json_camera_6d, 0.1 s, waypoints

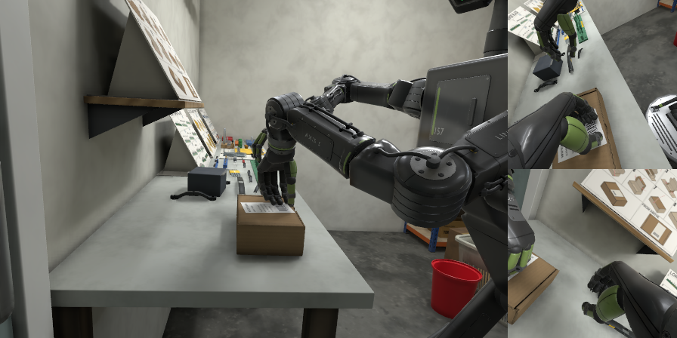R 38 -24 924, -32 94 8, -94 -31 -17, 26, tips 15 26 125, 21 68 125, 4 67 125, -13 68 122, -27 69 110. L 79 72 745, 15 99 7, 28 3 -96, 24, tips 15 -28 124, 21 -67 125, 4 -68 126, -13 -68 122, -27 -69 109. Base. Camera 1144, 5 -98 -19
{"right": {"position": [0.038, -0.024, 0.924], "rotation": [0.142, 0.126, -0.982, -0.936, -0.305, -0.174], "gripper": 0.026, "thumb": [0.015, 0.026, 0.125], "index": [0.021, 0.068, 0.125], "middle": [0.004, 0.067, 0.125], "ring": [-0.013, 0.068, 0.122], "little": [-0.027, 0.069, 0.110]}, "left": {"position": [0.079, 0.072, 0.745], "rotation": [0.949, -0.168, 0.267, 0.275, 0.026, -0.961], "gripper": 0.024, "thumb": [0.015, -0.028, 0.124], "index": [0.021, -0.067, 0.125], "middle": [0.004, -0.068, 0.126], "ring": [-0.013, -0.068, 0.122], "little": [-0.027, -0.069, 0.109]}, "base": [0.000, 0.000, 0.000]}

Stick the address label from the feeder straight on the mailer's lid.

{"right": {"position": [0.037, -0.025, 0.924], "rotation": [0.149, 0.133, -0.980, -0.934, -0.306, -0.183], "gripper": 0.027, "thumb": [0.015, 0.026, 0.125], "index": [0.021, 0.068, 0.125], "middle": [0.004, 0.067, 0.125], "ring": [-0.013, 0.067, 0.121], "little": [-0.027, 0.069, 0.110]}, "left": {"position": [0.084, 0.077, 0.746], "rotation": [0.947, -0.175, 0.269, 0.276, 0.014, -0.961], "gripper": 0.027, "thumb": [0.015, -0.028, 0.124], "index": [0.021, -0.065, 0.125], "middle": [0.004, -0.072, 0.128], "ring": [-0.013, -0.068, 0.122], "little": [-0.027, -0.069, 0.109]}, "base": [0.000, 0.000, 0.000]}
